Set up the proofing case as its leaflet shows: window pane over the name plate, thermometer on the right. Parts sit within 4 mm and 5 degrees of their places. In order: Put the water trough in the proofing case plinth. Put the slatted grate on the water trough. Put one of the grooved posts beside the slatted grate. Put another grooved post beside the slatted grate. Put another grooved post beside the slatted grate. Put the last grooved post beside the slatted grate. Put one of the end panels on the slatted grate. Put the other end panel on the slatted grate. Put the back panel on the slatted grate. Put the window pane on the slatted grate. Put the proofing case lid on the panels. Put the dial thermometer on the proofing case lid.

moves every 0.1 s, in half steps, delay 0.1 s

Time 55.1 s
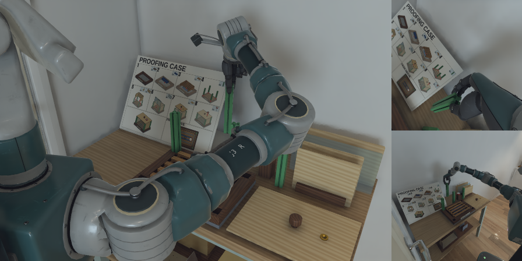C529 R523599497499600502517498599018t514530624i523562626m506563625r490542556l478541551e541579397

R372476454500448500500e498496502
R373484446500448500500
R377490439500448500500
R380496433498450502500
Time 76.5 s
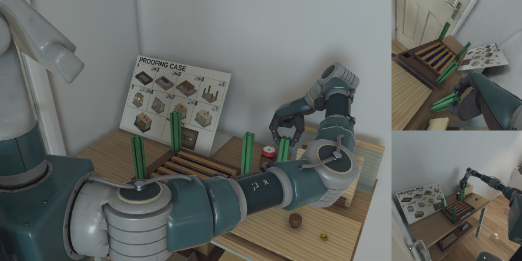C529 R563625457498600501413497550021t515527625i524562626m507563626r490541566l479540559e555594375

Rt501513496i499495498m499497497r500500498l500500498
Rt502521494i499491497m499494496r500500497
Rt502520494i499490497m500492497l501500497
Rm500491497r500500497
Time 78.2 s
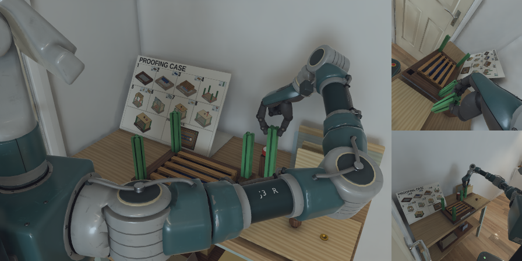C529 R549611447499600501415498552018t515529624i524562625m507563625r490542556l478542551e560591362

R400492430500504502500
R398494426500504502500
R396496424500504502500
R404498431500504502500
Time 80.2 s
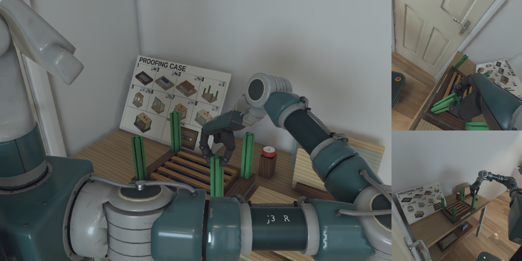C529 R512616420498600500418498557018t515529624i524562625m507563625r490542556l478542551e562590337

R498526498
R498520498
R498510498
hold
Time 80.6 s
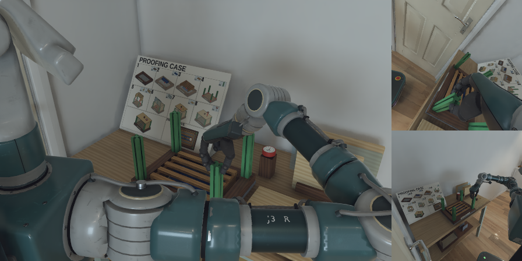C529 R512621420498600500418498557018t515529624i524562625m507563625r490542556l478542551e562590335

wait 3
R498500498t501509497i499495498m500496498
Rt501500500i500499500m500499500
Rt500499500i500501500m500501500
Rt500499500i500502500m500502500
Rt500499500i500503500m500503500
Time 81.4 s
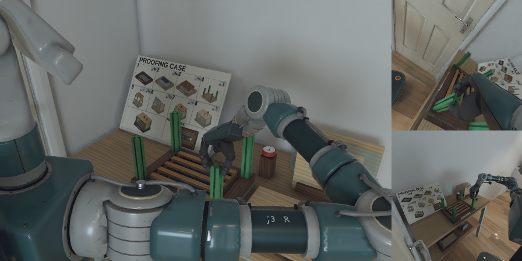C529 R512622420498600501418498557022t515527624i524563626m507564625r490542556l478542551e562590335

Rt500498500i500503500m500503500
Rt500495500i500506500m500506500r500500503l500499503
Rt500497500r500499504
Rr500498507l501498506
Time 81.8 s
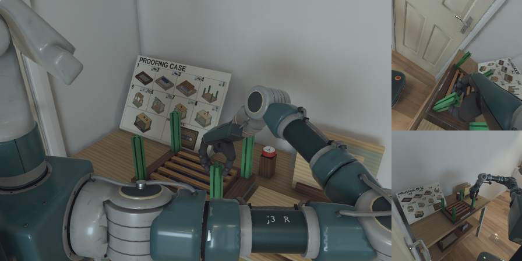C529 R512622420498600500418498557030t515524624i524569626m507569625r490542557l478541552e562590335

Rr500499505l500499504
Rr500500504l500500503
Rr500500502l500500502
Rr500500502
Rr500500502
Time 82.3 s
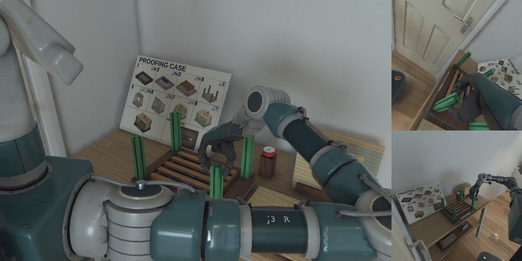C529 R512622420498600500418498557033t515523624i524571625m507571625r490540564l478540558e562590335

Rl501500501
R496482498t500505500i500495500m500495500l501499501
R498454498500504502500
R512432505502514502500i500494500m500495500
R537420515500532500500t500504500i500494500m500495500
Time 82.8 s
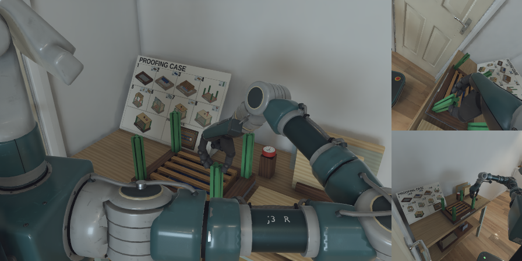C529 R512618420498600501419498558026t515526624i524567626m507567625r490540566l479539559e562590336

R566426525500546500500m500495500
R593446535500552500500t500504500
R609466540500552500500t500503499i500498499
R614482543500552498500t500509498i499495499m499496499r500500498l500501499
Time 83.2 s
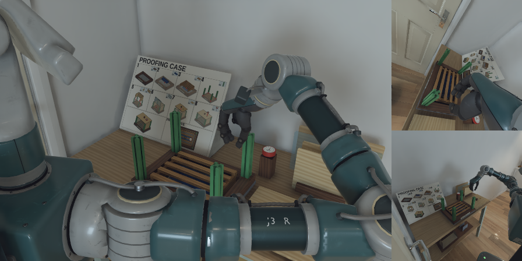C529 R525603425497600502439497579016t515530624i524561626m507562625r490540566l479539559e562589336

R614490543502554498500t499500500i500499500m500499500r499500500l500500501
R614496543502554498500t500504499i500498499m500498499r500500499l500500499
R616502543502554498500t500497501i500503500m500502500r500500501l500500501e501498518
R616508543502554496500m500502501
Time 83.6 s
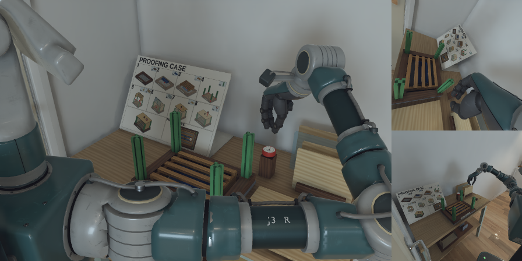C529 R550600434497600503474496596009t515535623i524558625m506559625r490540565l479539559e562589338

R616514543502554496500i500503501m500502501
R614522541500552496500
R610532542500552498500
R603544540502552498500
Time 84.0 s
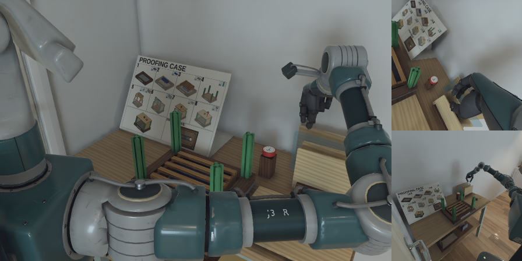C529 R575603444499600504513497599013t515533624i524561625m506561625r490540566l479539560e562590345

R587556531502550496500
R562564521500542496500e499504516
R535560513500532496500
R516546505502522496500
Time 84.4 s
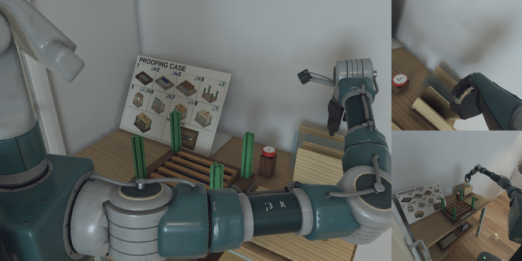C529 R594614451500600503546497589013t515533624i524561625m506561625r490540566l479539560e562592351

R502532500502514498500
R498514498500506498500
hold
hold
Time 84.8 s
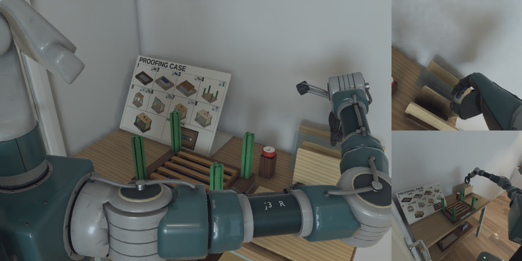C529 R596622451502600504556496583013t515533624i524561625m506561625r490540566l479539560e562593351

hold
hold
R496522500
R496544500
R496552498
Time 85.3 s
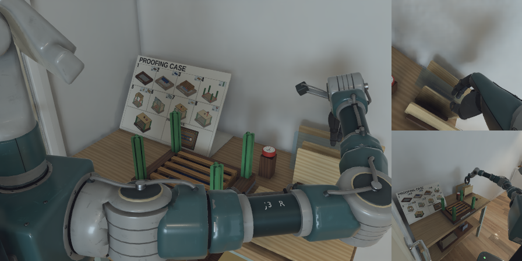C529 R596623452502600504556496583013t515533624i524561625m506561625r490540566l479539560e562593351

R498542498
R496524498
R496508498
hold
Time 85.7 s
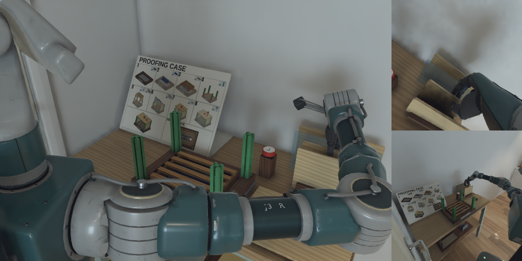C529 R596632452502600503556496583013t515533624i524561625m506561625r490540566l479539560e562595350

hold
Rt500504500i500495500m500495500
hold
Rt500504500i500495500m500495500
Rt500504500i500495500m500495500
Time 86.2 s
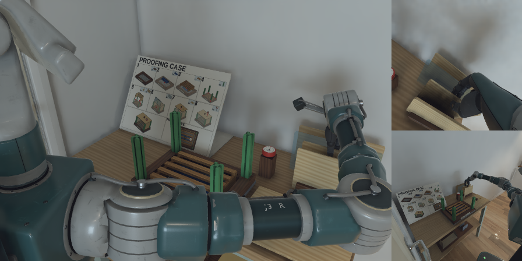C529 R596632452502600503556496583006t515536624i524557625m506557625r490540566l479539560e562595350

Ri500495500m500495500
Ri500495500m500495500
Rt500505498i499498499m500498498r500500499l500500499
Rt501513495i499496497m499496496r500500497l500500497
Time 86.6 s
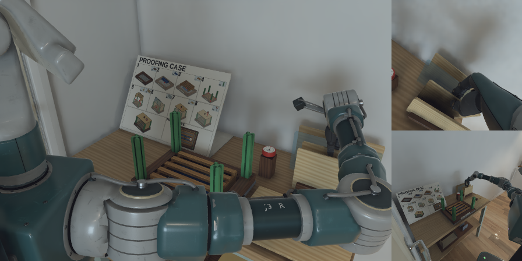C529 R596632452502600504556496583001t515537625i524553626m507553626r490540566l479539560e562595350

Rt502518493i498494497m499494496l501500497
Rt502516494i498493497r500500497
Ri498492497m499492497r500500497l501501498
Rm499492496l501500498
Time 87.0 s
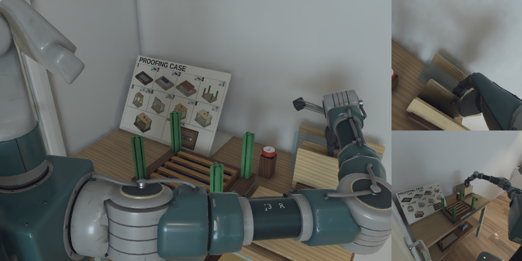C529 R596632452502600503556496583000t515540624i523554625m506554625r490540563l479539557e562595350

Rr500500497l500500498
Rr500500497l500500498
hold
R498486498r500501497l500501498
R498466498
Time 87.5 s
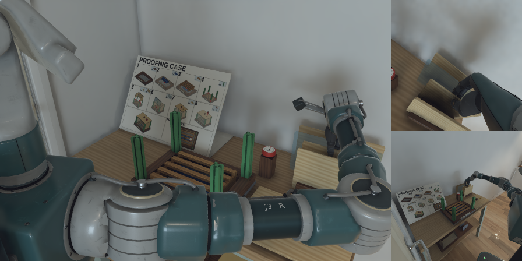C529 R596632452502600504556496583000t515539624i523553625m506553625r490540559l479540553e562595350

R498438500
R498416498r499501499l500501499
R498394498
R498378498e497472534
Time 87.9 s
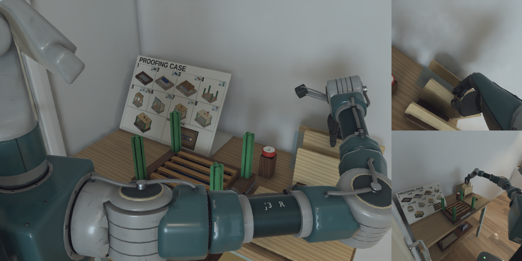C529 R596621452502600504556496583000t515539624i523554625m505553625r490541557l478541552e562593352

R496370500r500502499e491464545
R494366500500496498500e490456551
R470384504500486498500
R431410509500470500500
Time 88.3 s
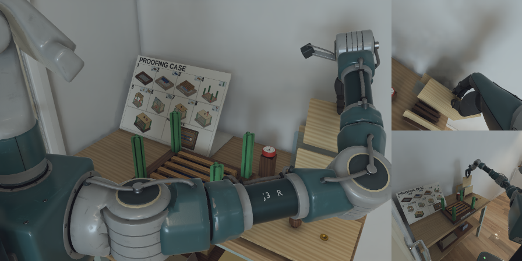C529 R596595452502600504555496583000t515539624i523554625m505553625r490543556l478541551e560586360

R395440516500458500500
R377464520500454500500
R371484522500454500500
R369494522500454500500e495502512
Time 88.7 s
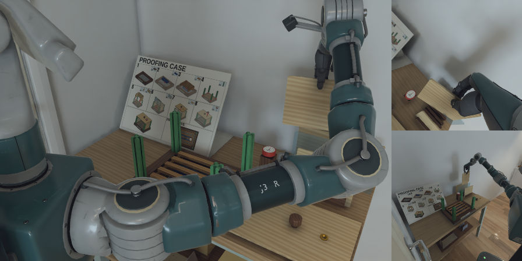C529 R577581455501600505531495595000t515539624i523554625m505553625r490543556l478541551e559582365

R369498522502456502500
R369498520502456502500
R367500520500454502500
R367502522500454502500
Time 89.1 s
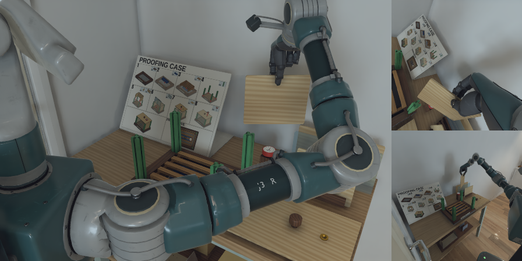C529 R550580460500600506498494600000t515539624i523554625m505553625r490543556l478541551e557583369

R369500522500454502500e480500548
R369500520500454502500e476498552
R369498520502456502500t501515495m500493497e472498554
R369500520502456502500
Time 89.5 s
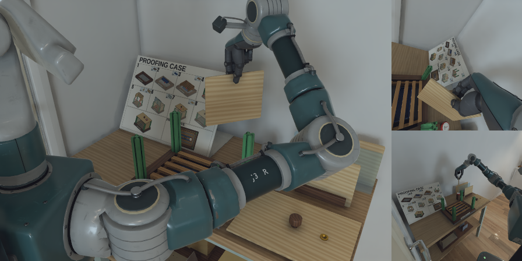C529 R523580465498600505465494594000t515539624i523554625m505553625r490543556l478541551e553583379

R369500520500454500500
R369498522500454500500
R373498520500456502500
R381498517500460502500e446496558
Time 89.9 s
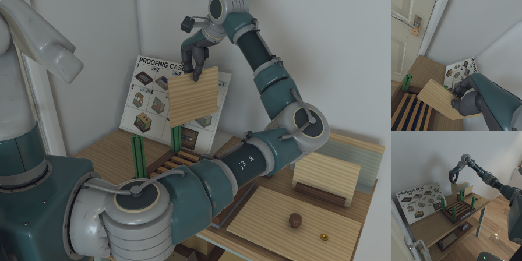C529 R495580470496600505436494577000t515539624i523554625m506553625r490543556l478541551e544582394

R397500516502464502500
R417498513502472502500
R444502508500482500500
R472510502500492500500
